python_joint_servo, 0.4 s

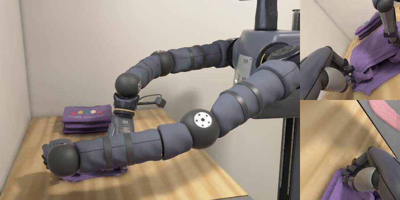R joints 86 -15 -93 55 84 -64 -29, 539 203 827, 26 -29 -92, -5 95 -32, 0, tips 16 39 125, 22 53 126, 4 47 125, -13 47 122, -27 49 110. L joints 64 26 -39 27 117 -82 -95, 690 219 829, 17 -53 -83, -17 81 -56, 0, tips 15 -45 123, 23 -54 127, 4 -45 124, -13 -47 122, -27 -49 109. Torso joints 587. Base. Camera 527 1116 1226, -8 -97 -23, -100 9 -2
right.servo_j([1.499, -0.263, -1.620, 0.955, 1.470, -1.121, -0.506])
right.gripper.move(0.000)
right.move_thumb(0.016, 0.039, 0.125)
right.move_index(0.022, 0.053, 0.126)
right.move_middle(0.004, 0.047, 0.125)
right.move_ring(-0.013, 0.047, 0.122)
right.move_little(-0.027, 0.049, 0.110)
left.servo_j([1.124, 0.451, -0.679, 0.477, 2.045, -1.424, -1.653])
left.gripper.move(0.000)
left.move_thumb(0.015, -0.045, 0.123)
left.move_index(0.023, -0.054, 0.127)
left.move_middle(0.004, -0.045, 0.124)
left.move_ring(-0.013, -0.047, 0.122)
left.move_little(-0.027, -0.049, 0.109)
torso.move(0.587)
base.move(0.000, 0.000, 0.000)

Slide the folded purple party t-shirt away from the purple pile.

right.servo_j([1.509, -0.221, -1.630, 1.007, 1.474, -1.130, -0.496])
right.move_thumb(0.017, 0.058, 0.118)
right.move_index(0.021, 0.042, 0.122)
right.move_middle(0.005, 0.043, 0.123)
left.servo_j([1.112, 0.435, -0.674, 0.504, 2.042, -1.397, -1.633])
left.gripper.move(0.001)
left.move_thumb(0.020, -0.071, 0.108)
left.move_index(0.019, -0.032, 0.116)
left.move_middle(0.005, -0.039, 0.120)
left.move_little(-0.028, -0.050, 0.109)
